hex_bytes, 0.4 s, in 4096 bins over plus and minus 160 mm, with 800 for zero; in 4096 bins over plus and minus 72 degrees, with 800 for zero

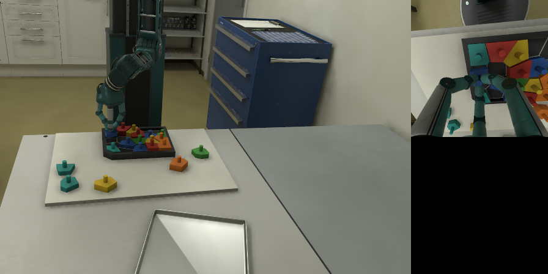R -275 610 1194, 0 100 0, 94 0 -33, 7, tips 0 -12 152, 10 6 152, -11 6 151. Base. Camera 691, 5 46 89, 99 -10 0

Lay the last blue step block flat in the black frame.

7FC801811800800807FFF8007F38068138078077ED80D806800800800
